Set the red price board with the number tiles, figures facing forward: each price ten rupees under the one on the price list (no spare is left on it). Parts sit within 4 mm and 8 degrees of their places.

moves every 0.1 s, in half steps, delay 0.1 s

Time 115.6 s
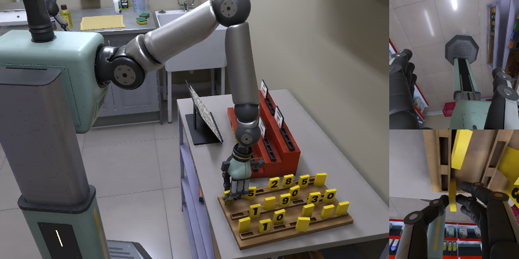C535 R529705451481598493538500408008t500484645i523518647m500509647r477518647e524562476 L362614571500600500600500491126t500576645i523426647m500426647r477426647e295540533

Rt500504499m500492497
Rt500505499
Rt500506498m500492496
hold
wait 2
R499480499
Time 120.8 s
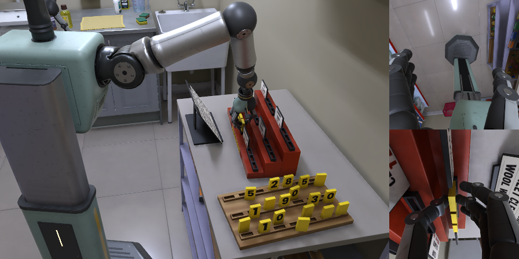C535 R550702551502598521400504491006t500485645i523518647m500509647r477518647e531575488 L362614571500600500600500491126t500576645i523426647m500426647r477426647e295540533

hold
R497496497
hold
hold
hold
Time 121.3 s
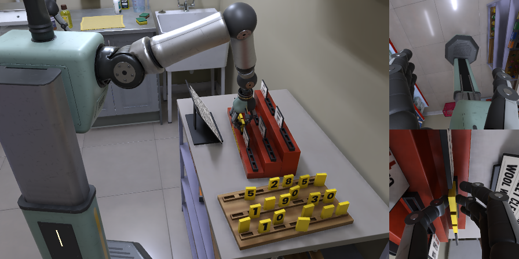C535 R550703551502598521400504491006t500485645i523518647m500509647r477518647e531575488 L362614571500600500600500491126t500576645i523426647m500426647r477426647e295540533

R497498497
hold
Rt500490500m500509500
Rt500485499m500508499
Rt500485498m500508499
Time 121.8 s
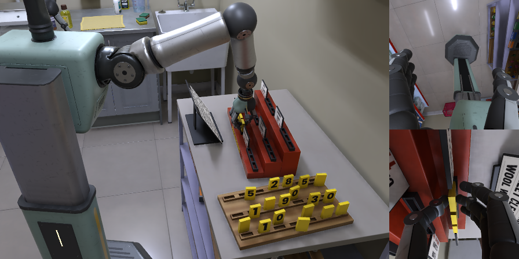C535 R550703551502598521400504491017t500479645i523518647m500513646r477518647e531575488 L362614571500600500600500491126t500576645i523426647m500426647r477426647e295540533

Rt500494500m500507500
Rt500504501m500503501
Rt500508501m500501501
Rm500499501
Rm500499500
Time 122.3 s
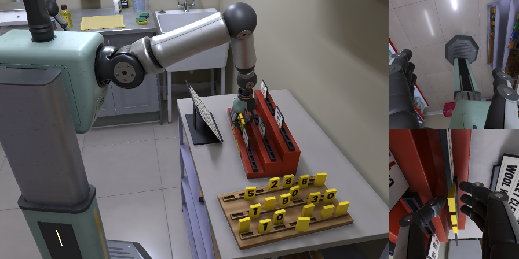C535 R550703551502598521400504491021t500479645i523518647m500518647r477518647e531575488 L362614571500600500600500491126t500576645i523426647m500426647r477426647e295540533

Rt500502500
hold
hold
hold
R499494499
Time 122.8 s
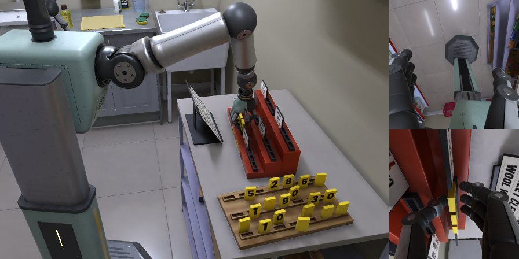C535 R550703551502598521400504491019t500481645i523518647m500518647r477518647e531575488 L362614571500600500600500491126t500576645i523426647m500426647r477426647e295540533

R500480497
R501460493500502500500
R505436480500510500500
R512420467497520500500
R522422447496526502500
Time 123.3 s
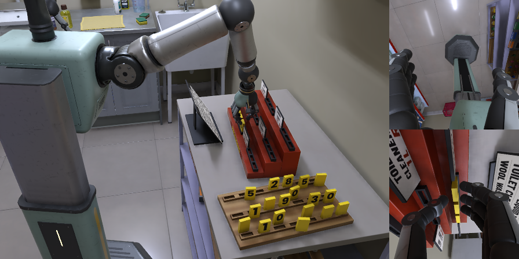C535 R552690547503598520400504498019t500481645i523518647m500518647r477518647e526564483 L362614571500600500600500491126t500576645i523426647m500426647r477426647e295540533

R533436427496530502500
R539456414496532502500
R545472408496532502500
R545484408496530502500
R545486405494532503500e485486475
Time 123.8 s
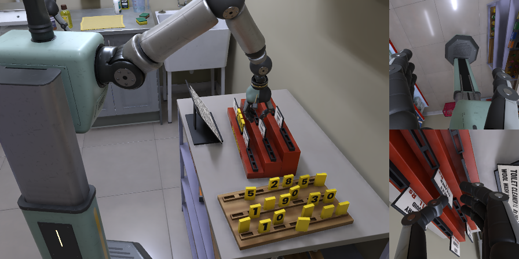C535 R563679525507599515404502527019t500481645i523518647m500518647r477518647e519555472 L362614571500600500600500491126t500576645i523426647m500426647r477426647e295540533

R543488404494532503500e489490479
R545492405496530502500e494498478
R542498405496530502500
R543500404496530502500
R545502405497532503500
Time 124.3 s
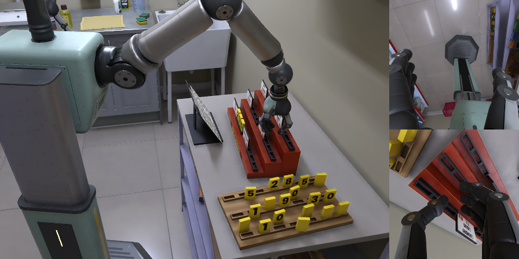C535 R576678498508599509416502554019t500481645i523518647m500518647r477518647e517555465 L362614571500600500600500491126t500576645i523426647m500426647r477426647e295540533

R545506405496532504500
R543510406496530504500
R543514406497530503500
R545516405497532503500
R545520405497532503500
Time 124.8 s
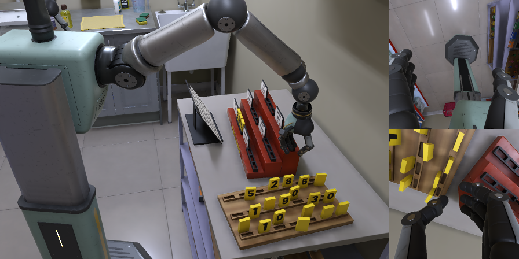C535 R589682472505600504436500577019t500481645i523518647m500518647r477518647e521563460 L362614571500600500600500491126t500576645i523426647m500426647r477426647e295540533

R545522408497530503500
R543526409497530503500
R542528411497530503500
R542532411497532503500
R538534415499530504500
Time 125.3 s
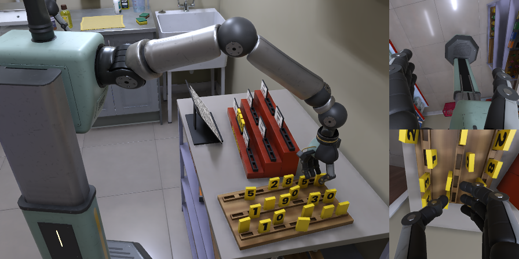C535 R601690447502600501462500592019t500481645i523518647m500518647r477518647e528580457 L362614571500600500600500491126t500576645i523426647m500426647r477426647e295540533

R534534425499526504500
R525532447499516501500
R513526471499508499500
R504512487
R500500494
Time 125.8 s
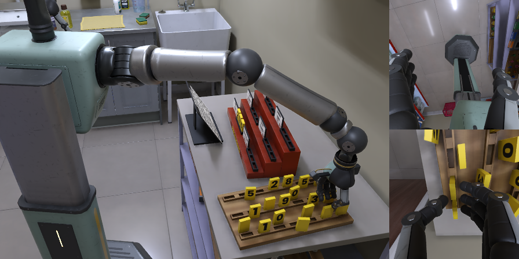C535 R607698435500600501475499597019t500481645i523518647m500518647r477518647e532596456 L362614571500600500600500491126t500576645i523426647m500426647r477426647e295540533

hold
hold
hold
hold
hold
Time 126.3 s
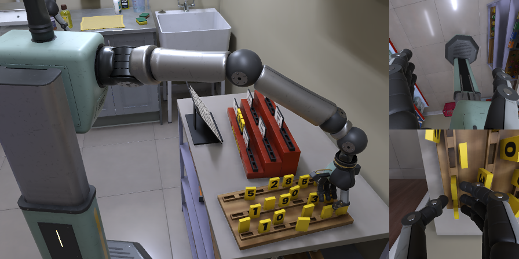C535 R608698435500600500475500597019t500481645i523518647m500518647r477518647e532596456 L362614571500600500600500491126t500576645i523426647m500426647r477426647e295540533

R496498499
hold
hold
hold
R494506500500498500500
R492514500501498501500
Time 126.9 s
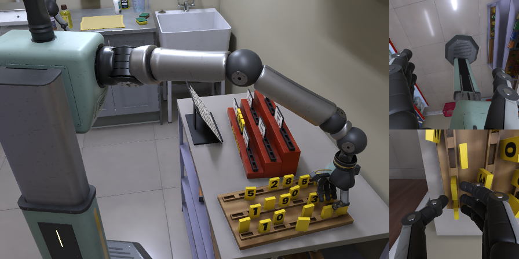C535 R607698435500600500474500597019t500481645i523518647m500518647r477518647e532596456 L362614571500600500600500491126t500576645i523426647m500426647r477426647e295540533

R492522500
R496524499
R497524500
R497520500
hold
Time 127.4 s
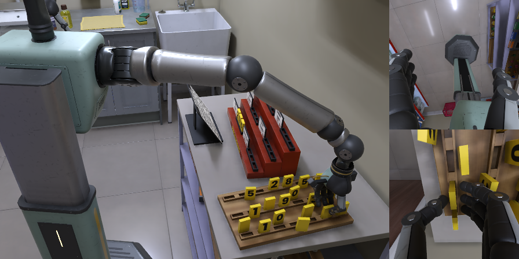C535 R606705435499600501474499597019t500481645i523518647m500518647r477518647e533601456 L362614571500600500600500491126t500576645i523426647m500426647r477426647e295540533

hold
R497498497
hold
R497498500
hold
Rt500505500m500491500
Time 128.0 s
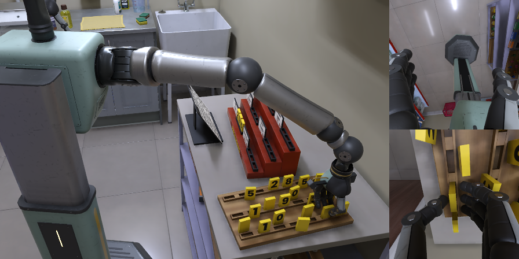C535 R607705435499600501474499597019t500481645i523518647m500518647r477518647e533601456 L362614571500600500600500491126t500576645i523426647m500426647r477426647e295540533

Rm500490500
Rt500503500
hold
Rt500501500m500496499
Rt500502500m500494499
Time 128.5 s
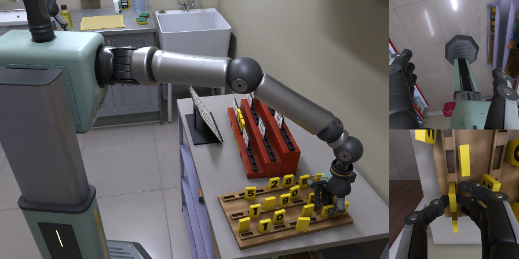C535 R606705435499600501474499597008t500484645i523518647m500510647r477518647e533601456 L362614571500600500600500491126t500576645i523426647m500426647r477426647e295540533

Rt500503499m500493498
Rt500504498m500492497
Rt500506497m500492496
hold
hold
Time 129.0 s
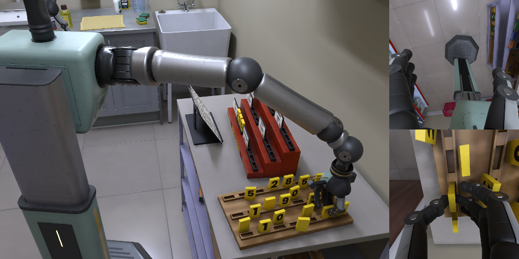C535 R607705435499600501474499597006t500485645i523518647m500508647r477518647e533601456 L362614571500600500600500491126t500576645i523426647m500426647r477426647e295540533

R496478499
R494456500500498500500
R490432505500488500500
R484416515500478500500
R474408531500470500500
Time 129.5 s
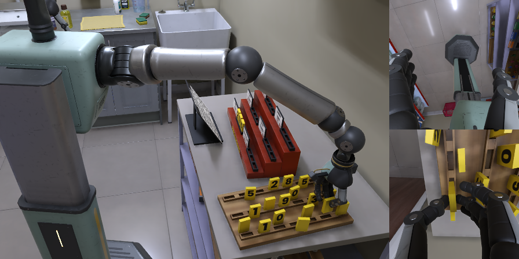C535 R605692437499600500465499594006t500485645i523518647m500508647r477518647e531588456 L362614571500600501600500491126t500576645i523426647m500426647r477426647e295540533

R464414548501464501500
R453430565501462501500
R445448577501464499500
R441462584503464500500
R439472586501462501500
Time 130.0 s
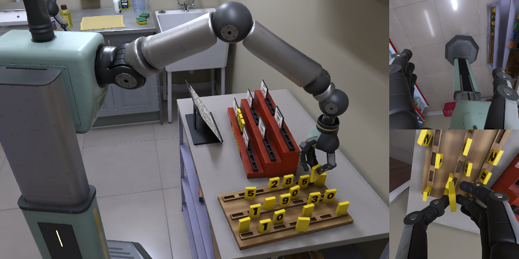C535 R594676453500600500438500579006t500485645i523518647m500508647r477518647e523567460 L362614571500600501600500491126t500576645i523426647m500426647r477426647e295540533

R438480587501462501500e472444536
R437486586501464501500
R435492587501464501500
R438496584500464500500
R438502587500462500500
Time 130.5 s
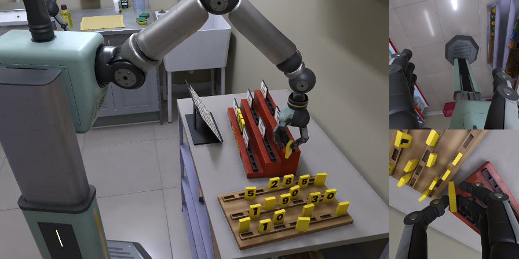C535 R576673480499600500413499549006t500485645i523518647m500508647r477518647e514550470 L362614571500600500600500491126t500576645i523426647m500426647r477426647e295540533

R438508587501462501500
R439516586501464501500
R439524586501464501500
R442538580501464501500
R449554570500464500500
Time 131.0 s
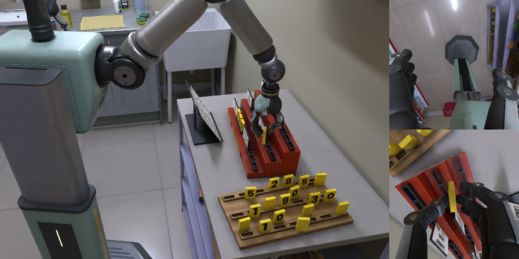C535 R559679504499600500401499516006t500485645i523518647m500508647r477518647e514548480 L362614571500600501600500491126t500576645i523426647m500426647r477426647e295540533

R461570554500464500500
R473578538503468500500
R485566519503478500500
R492546506500490500500e523532519
R496520499500496500500
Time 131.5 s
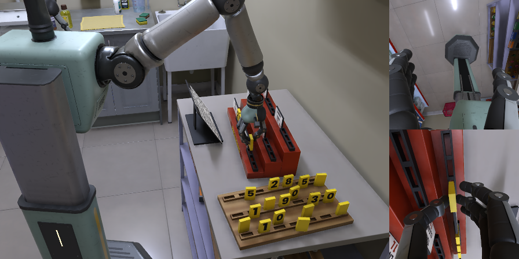C535 R553697514498600500400498492006t500485645i523518647m500508647r477518647e523559487 L363614571500600500600500491126t500576645i523426647m500426647r477426647e295540533

R497504497
hold
hold
hold
R500498503500500503500
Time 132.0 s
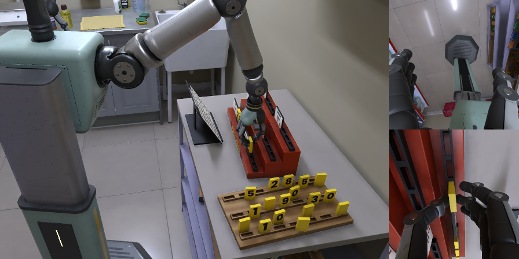C535 R553698513498600500400498492006t500485645i523518647m500508647r477518647e523559488 L362614571500600500600500491126t500576645i523426647m500426647r477426647e295540533

R502500507500500508500
R500502506500500508500
R500504503
R499506499
R498508496
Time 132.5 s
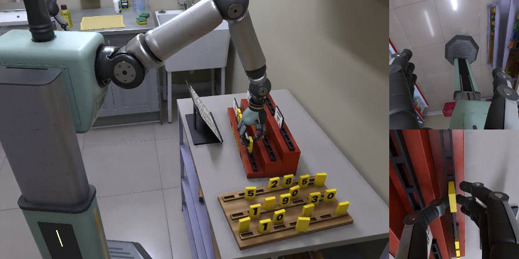C535 R554699515493600500401493492006t500485645i523518647m500508647r477518647e525562488 L362614571500600500600500491126t500576645i523426647m500426647r477426647e295540533

R497508497
R499508499
R499510499
R499510499
R497506497
